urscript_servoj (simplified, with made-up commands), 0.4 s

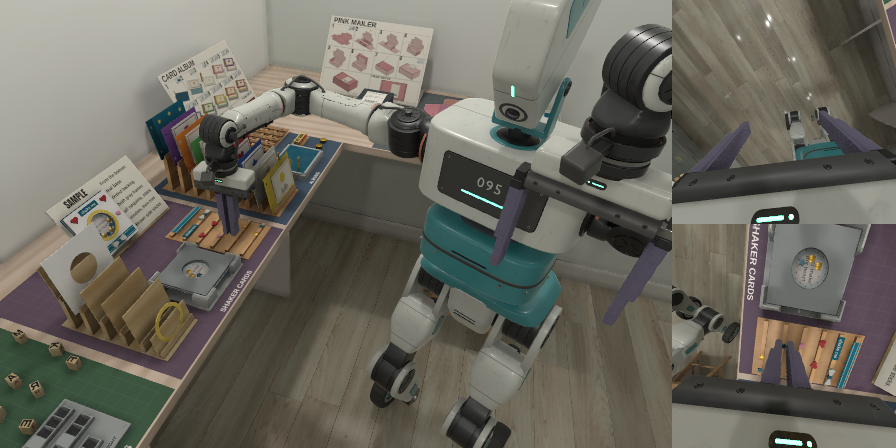R joints 75 88 -71 102 -89 95 -11, 375 -499 901, 0 0 -100, 41 -91 0, 9. L joints 156 27 -125 80 -36 104 -139, 398 187 1219, 0 0 -100, 0 -100 0, 128. Torso joints 311. Base. Camera 874 231 1603, -61 -49 -62, -65 75 4
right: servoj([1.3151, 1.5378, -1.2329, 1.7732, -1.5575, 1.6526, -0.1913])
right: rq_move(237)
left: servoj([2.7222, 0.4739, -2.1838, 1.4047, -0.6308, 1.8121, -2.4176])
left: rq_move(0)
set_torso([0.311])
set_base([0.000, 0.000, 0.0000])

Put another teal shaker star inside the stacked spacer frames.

right: servoj([1.4269, 1.2236, -1.2802, 1.4777, -1.6351, 1.7183, -0.1718])
right: rq_move(240)
left: servoj([2.7224, 0.4724, -2.1834, 1.4006, -0.6300, 1.8149, -2.4189])
set_torso([0.310])
set_base([0.000, 0.000, 0.0001])
